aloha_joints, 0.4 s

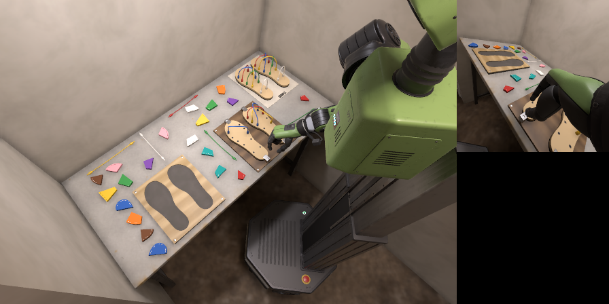R joints -54 18 117 -14 32, 202 -206 121, 19 20 -96, 97 -16 16, 9, tips 15 30 124, 15 63 125, 6 43 75, -10 40 66. Torso joints 917. Base. Camera 335 382 1105, 4 -49 -87, -99 -11 1
[-0.944, 0.318, 2.041, -0.252, 0.565, 0.09, 0.015, 0.030, 0.124, 0.015, 0.063, 0.125, 0.006, 0.043, 0.075, -0.010, 0.040, 0.066, 0.917, 0.000, 0.000, 0.000]

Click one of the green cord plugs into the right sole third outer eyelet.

[-0.951, 0.349, 1.990, -0.185, 0.650, 0.09, 0.015, 0.030, 0.125, 0.015, 0.064, 0.126, 0.006, 0.043, 0.075, -0.010, 0.040, 0.067, 0.917, 0.000, 0.000, -0.002]
